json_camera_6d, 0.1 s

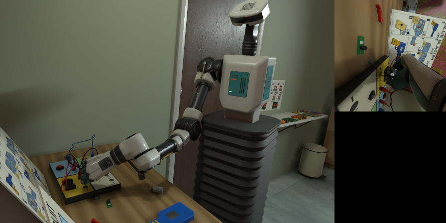R -292 245 826, -70 47 53, -50 21 -84, 2, tips 15 33 124, 17 55 126, 7 45 63, -10 43 56, -22 42 51. Base. Camera 501, 7 -97 -22
{"arm": {"position": [-0.292, 0.245, 0.826], "rotation": [0.507, 0.858, -0.088, -0.499, 0.209, -0.841], "gripper": 0.002, "thumb": [0.015, 0.033, 0.124], "index": [0.017, 0.055, 0.126], "middle": [0.007, 0.045, 0.063], "ring": [-0.010, 0.043, 0.056], "little": [-0.022, 0.042, 0.051]}, "base": [0.000, 0.000, 0.000]}

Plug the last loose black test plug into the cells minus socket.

{"arm": {"position": [-0.292, 0.242, 0.826], "rotation": [0.512, 0.854, -0.098, -0.498, 0.202, -0.843], "gripper": 0.000, "thumb": [0.017, 0.041, 0.122], "index": [0.018, 0.048, 0.124], "middle": [0.007, 0.045, 0.064], "ring": [-0.010, 0.043, 0.056], "little": [-0.022, 0.041, 0.052]}, "base": [0.000, 0.000, 0.000]}
